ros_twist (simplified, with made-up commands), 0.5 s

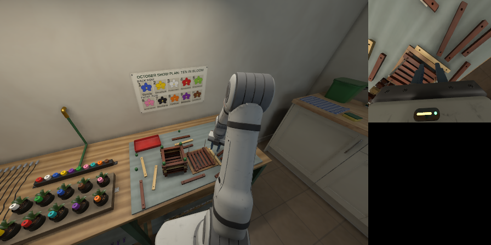R 484 -185 89, 2 3 -100, -61 -79 -4, 29. Camera 8 131 726, 77 -17 -62, -22 -98 0

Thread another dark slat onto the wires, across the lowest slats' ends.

twist: {linear: {x: 0.031, y: -0.132, z: -0.015}, angular: {x: -0.03, y: 0.04, z: -0.71}}
gripper: {position: 0.029}
